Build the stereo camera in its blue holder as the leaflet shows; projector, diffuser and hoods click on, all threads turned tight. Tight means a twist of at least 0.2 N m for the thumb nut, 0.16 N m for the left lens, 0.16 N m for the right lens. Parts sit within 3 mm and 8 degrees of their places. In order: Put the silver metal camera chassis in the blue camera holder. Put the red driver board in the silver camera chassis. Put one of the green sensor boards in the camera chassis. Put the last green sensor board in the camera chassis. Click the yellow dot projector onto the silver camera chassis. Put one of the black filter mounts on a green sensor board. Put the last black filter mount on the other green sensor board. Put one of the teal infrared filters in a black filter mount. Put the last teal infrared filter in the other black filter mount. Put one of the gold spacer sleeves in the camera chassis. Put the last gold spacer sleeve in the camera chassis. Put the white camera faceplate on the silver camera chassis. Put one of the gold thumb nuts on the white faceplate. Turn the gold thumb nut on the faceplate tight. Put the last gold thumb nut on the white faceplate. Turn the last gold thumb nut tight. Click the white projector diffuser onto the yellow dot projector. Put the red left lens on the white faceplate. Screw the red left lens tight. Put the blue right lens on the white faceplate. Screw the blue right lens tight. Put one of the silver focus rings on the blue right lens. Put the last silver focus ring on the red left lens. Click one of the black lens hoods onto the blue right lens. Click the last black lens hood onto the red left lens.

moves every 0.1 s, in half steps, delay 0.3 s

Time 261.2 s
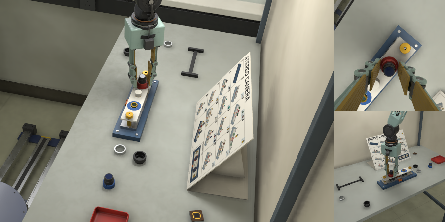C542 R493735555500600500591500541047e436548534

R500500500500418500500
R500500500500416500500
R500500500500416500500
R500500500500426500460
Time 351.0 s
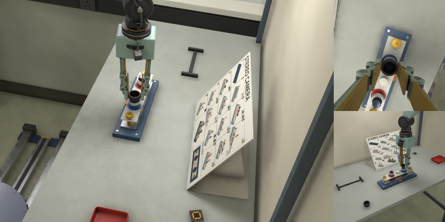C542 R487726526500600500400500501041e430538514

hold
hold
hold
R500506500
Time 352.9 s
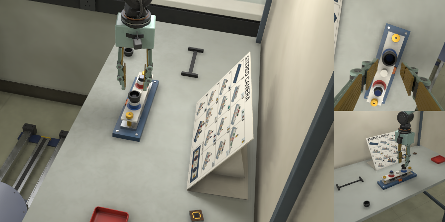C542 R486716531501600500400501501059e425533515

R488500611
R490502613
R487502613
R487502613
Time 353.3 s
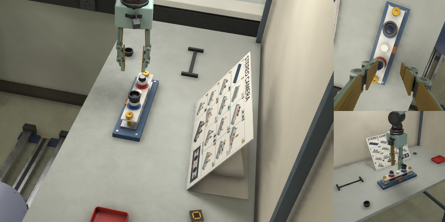C542 R484714553500600499400500501059e420533528

R488502611
R488500611
R490502613
R488502614
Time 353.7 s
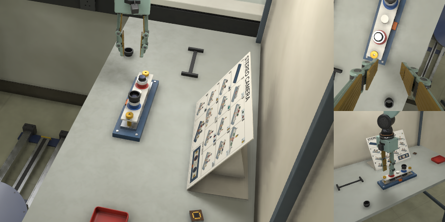C542 R482714574500600498400500501059e418536542

R488504611
R488510611
R491528606
R490548596
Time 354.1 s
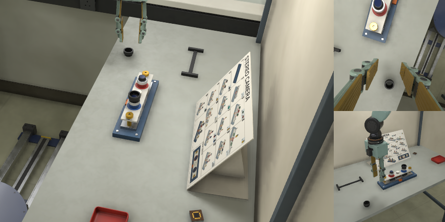C542 R479714600500600498400500501059e416540555

R493574578
R495590556
R497592532
R499580517
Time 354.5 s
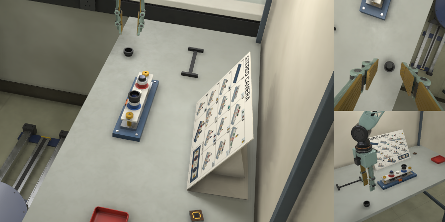C542 R476721621500600498400500501059e416548569

R501558504
R501536499
R500516497
R500506500
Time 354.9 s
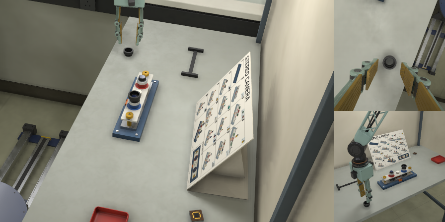C542 R476737627499600498400499501059e421561579

hold
hold
R500510500
R499520499
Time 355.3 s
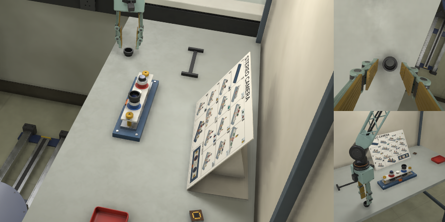C542 R476742627500600500400500501059e423563580

R499530499
R499532499
R499528501
R499520501
R500508500
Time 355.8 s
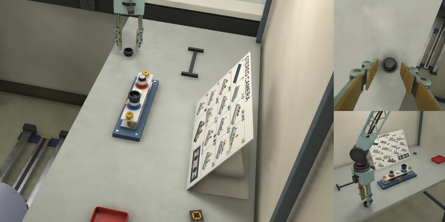C542 R476745627500600500400500501059e424565581

hold
hold
R500500500500500500460
R500502500500500500460
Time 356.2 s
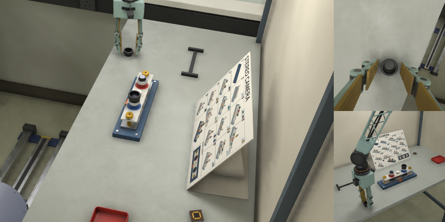C542 R475750627500600500400500501059e425568582

R500502500500500500460
R500500500
R500498500500500500460
R500498500500500500490
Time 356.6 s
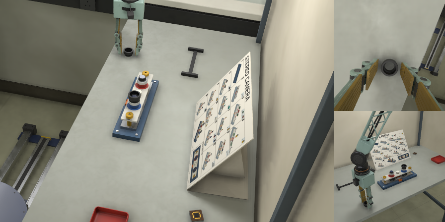C542 R475750627500600500400500501059e425568582

R500500500500500500490
R500500500500500500490
hold
R500500500
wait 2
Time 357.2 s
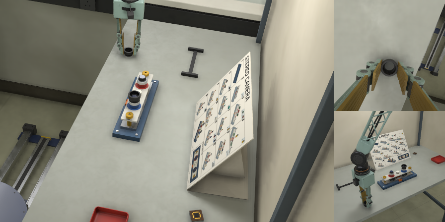C542 R475750627500600500400500501040e425568582

hold
R500488500
R500472500
R500444497
R502422493
R504402483
R505398473
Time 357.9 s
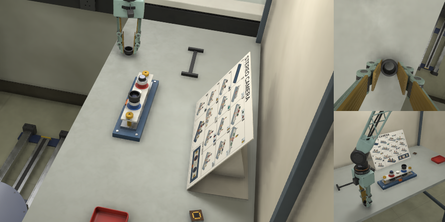C542 R476747627500600500400500501040e424566581

R510404458
R514414441
R520438422
R522460406
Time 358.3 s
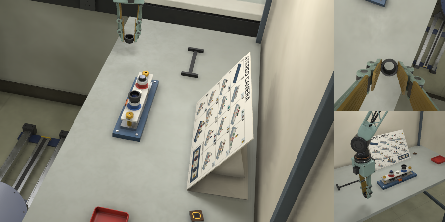C542 R476732625501600501400501501040e418554573

R525482398
R524494393
R524500393
R524500393
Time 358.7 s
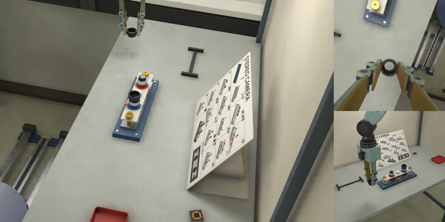C542 R480715609501600501400501501040e416543560

R526500392
R526502392
R524504393
R525508398
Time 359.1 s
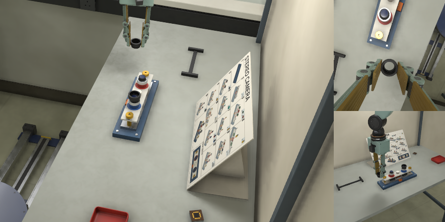C542 R485714587500600502400500501040e419539547

R522518412
R517526430
R509526456
R505522479
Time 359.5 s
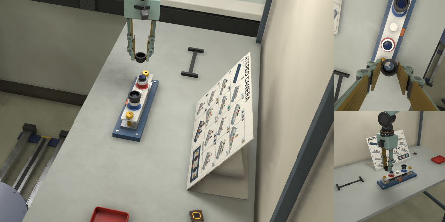C542 R491715565500600502400500501040e423537535

hold
R501506499
hold
hold
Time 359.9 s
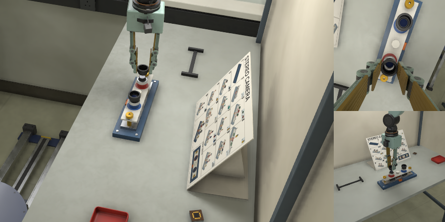C542 R493719555500600501400500501040e428540530

hold
R499504501
R497510503
R497512503
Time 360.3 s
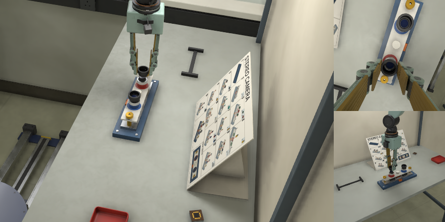C542 R493720554500600500400500501040e428540531

R499512501
R500512500
R501512501
R500510500
